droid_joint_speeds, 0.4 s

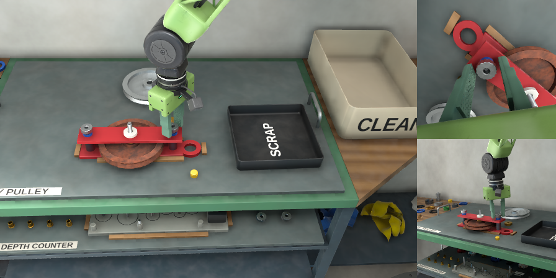R joints -4 46 101 0 33 -163, 874 54 81, 0 0 -100, 22 97 0, 36. Torso joints 658. Camera 567 758 775, 21 -70 -68, -94 -33 4

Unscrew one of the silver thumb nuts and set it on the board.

[0.00, 0.00, 0.00, 0.00, 0.00, 0.68, 0.65, 0.000]
